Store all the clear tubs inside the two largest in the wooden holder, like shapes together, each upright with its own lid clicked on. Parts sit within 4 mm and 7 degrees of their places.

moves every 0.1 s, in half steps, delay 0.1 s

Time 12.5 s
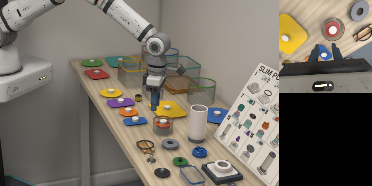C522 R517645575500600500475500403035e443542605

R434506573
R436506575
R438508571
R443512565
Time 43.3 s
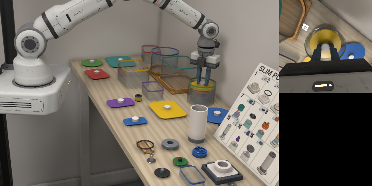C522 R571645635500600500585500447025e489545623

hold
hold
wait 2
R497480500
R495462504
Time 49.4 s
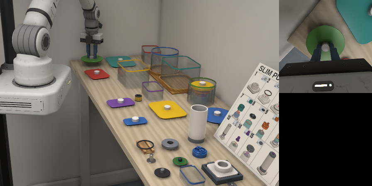C522 R445653748500600500596500472024e425531683

R554448453500504500500
R572464438500506500500
R581472433498506499500
R583476429498506499500
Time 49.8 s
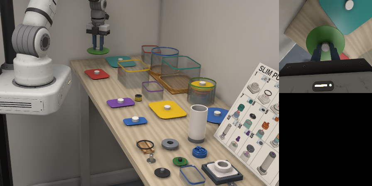C522 R456641738500600500595500469024e429522673

R582478428500506500500
R583478427500506500500
R583478427498506499500
R583480427498506499500
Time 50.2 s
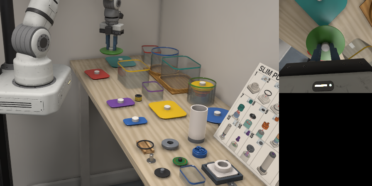C522 R474636722500600501593501464024e436517663

R583482427498506499500
R583482427500506500500
R583484427500506500500
R584484428498506499500
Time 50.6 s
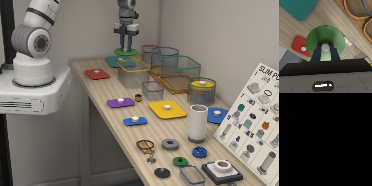C522 R491632706500600500592501460024e443515653

R584484428498506499500
R582484428498506499500
R583486427500506500500
R583488427500506500500
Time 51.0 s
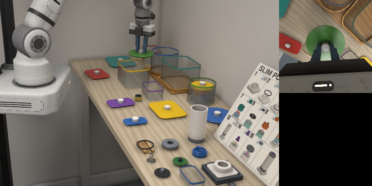C522 R509629690500600500590500456024e450515646

R583490427498508499500
R583490427498508499500
R583490427500506500500
R579492429500506500500
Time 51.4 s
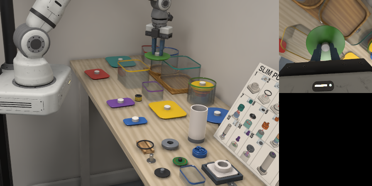C522 R528626674500600500587500451024e459517639

R571492436
R555494451500504497500
R536496467
R516498485
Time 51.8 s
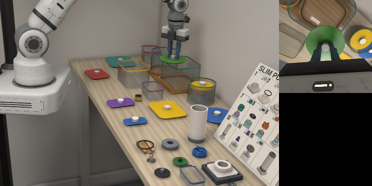C522 R543625660500600500586500448024e467521633

R505498496
hold
hold
R510502490
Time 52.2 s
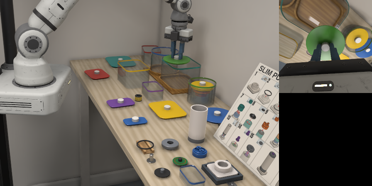C522 R545624658500600500585500448024e468522632

R524504478
R543508462
R556510449
R565514441
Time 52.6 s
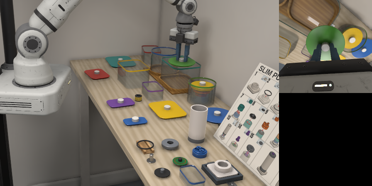C522 R552626652500600500585500448024e471525630

R569516439
R565522441
R558528448
R541536463
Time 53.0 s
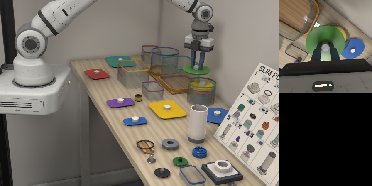C522 R566630639500600500585500448024e481534625

R524542478
R510538490
R504528498
R500522500
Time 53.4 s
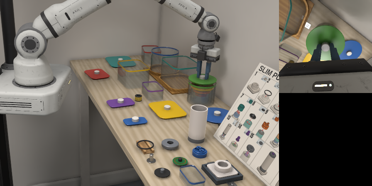C522 R571638635500600500585500448024e487541623

R500520500
R500518500
R500524500
R498524499
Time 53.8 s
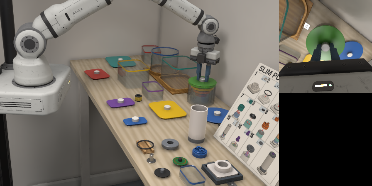C522 R571640635501600500585499448024e488543623

hold
hold
R499504502
R499480502
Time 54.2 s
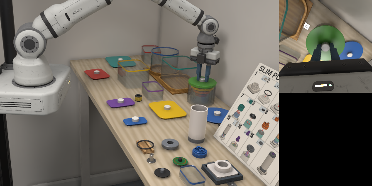C522 R571640635501600500585499448024e488543623

R499440502
R496402505500502500500
R490390517500508500500
R487394535500514500500
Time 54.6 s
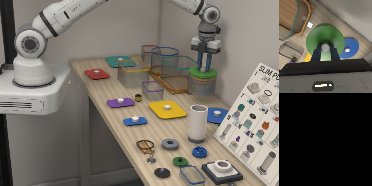C522 R570627636500600500585500447024e485539623

R480406555500520500500
R470420572500526500500
R467446587500532500500
R464470597500536500500
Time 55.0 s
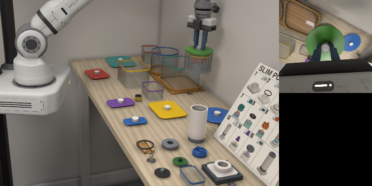C522 R566608649500600500574500433024e478531627

R460486602500536500500
R459490604500536500500
R459490604500538500500
R460492602500538500500
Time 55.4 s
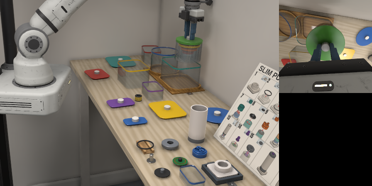C522 R557605671500600499553499415024e473529637

R461494598502536501500
R464492590503534500500
R472494569500526500500
R482496546500518500500
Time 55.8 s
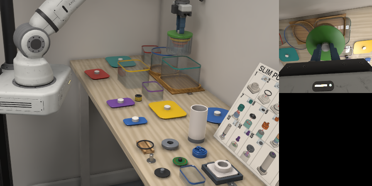C522 R550604692500600500529500404024e470530646

R492498521
R496496505
hold
hold
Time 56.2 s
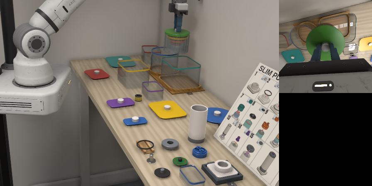C522 R548604696500600500523500403024e469531650

R494498515
R486500537
R475500561
R469500577
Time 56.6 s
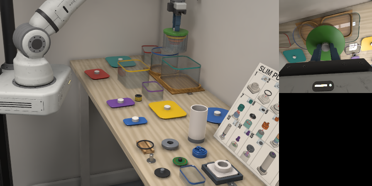C522 R546604702500600500523500403024e469532651

R465502583
R466504581
R472518566
R482532546
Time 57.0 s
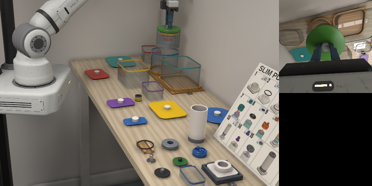C522 R539605719500600500524500403024e467537661

R490544525
R496548509
R497550500
R498550499
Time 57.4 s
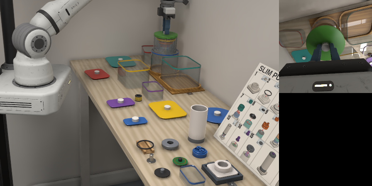C522 R537617724500600500524500403024e468542665

R498550499
R500550500
R500550500
R500548500
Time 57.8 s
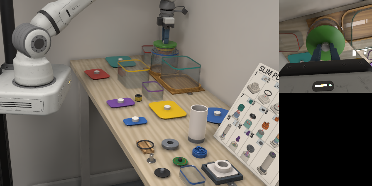C522 R537627724500600500524500403024e469544666

R498542499
R498536499
R500528500
R498520499
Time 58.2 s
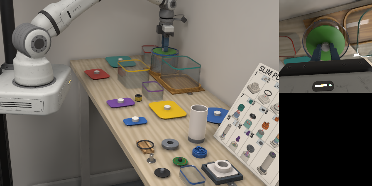C522 R537637724500600500524500403024e470548667

R498510499
hold
R500500500
hold
R500502500500500500510
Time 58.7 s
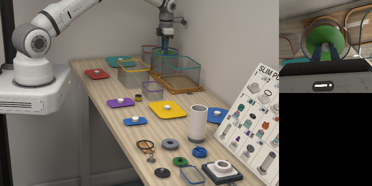C522 R537638724500600500524500403024e471549668

hold
R500500500
hold
hold
hold
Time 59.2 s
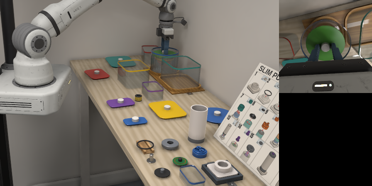C522 R537638724500600500524500403034e471549668

R500482500
R501464496
R506452482
R513452465
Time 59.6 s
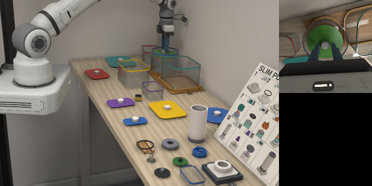C522 R538633723500600500524500403034e470547667

R523468440
R531486419
R534498406
R536502403500500500509
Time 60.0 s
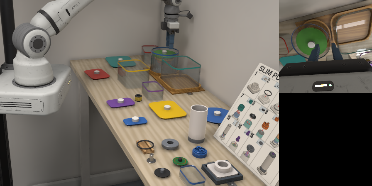C522 R544628706500600500523500403034e471539657

R537504401
R537504401
R537504401
R537504401
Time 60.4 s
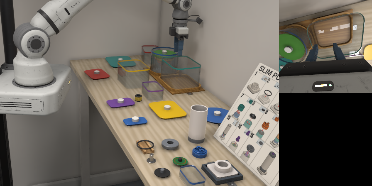C522 R551629687500600500524500403043e474536649

R537504401
R536504403
R536504403
R537506401
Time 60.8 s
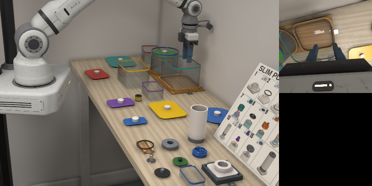C522 R559630666500600500524500403043e478535638

R539512402
R538516404
R535522404
R535526404
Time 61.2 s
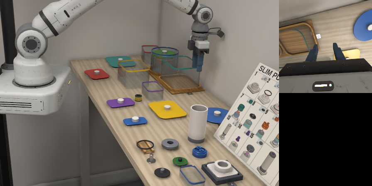C522 R567633644500600500524500403043e483537628

R534530406
R535530407
R535530407
R534530406
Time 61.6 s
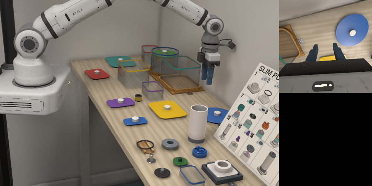C522 R574639624500600500524500403043e489543618

R534530406
R532532412
R525542432
R518552454
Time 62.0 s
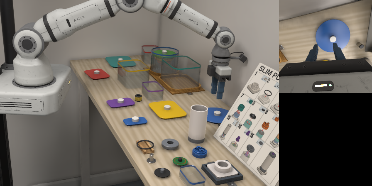C522 R581646604500600500523500403043e494553608

R509550477
R503538492
R498520499
hold
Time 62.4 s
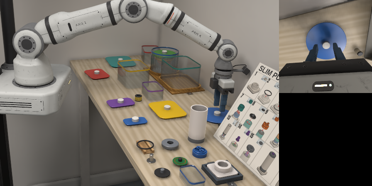C522 R583656600500600500524500403043e498561605

hold
hold
R495508496
R492518494
R494522495
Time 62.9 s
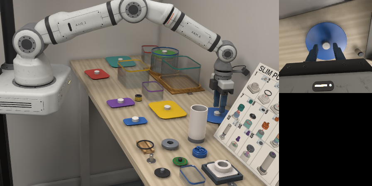C522 R583657599500600500524500403043e498561605

R498520499500500500460
R500514500500500500460
R500506500500500500460
hold
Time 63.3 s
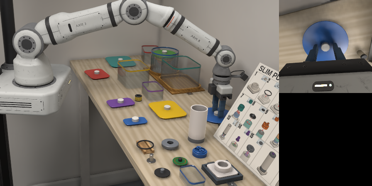C522 R582661599500600500524500403043e498563605

R497500500500500500466
hold
R500500500
hold
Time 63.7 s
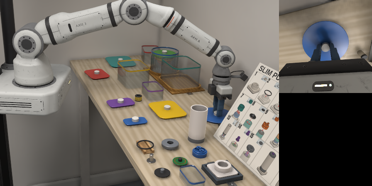C522 R582661599500600500524500403024e498563605

hold
hold
R500480500
R499458502
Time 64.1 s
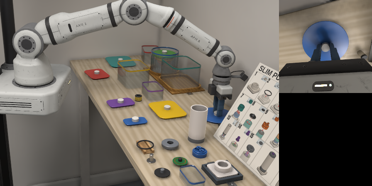C522 R582661599500600500524500403024e498563605

R495432506
R493418517
R485422541
R476436567
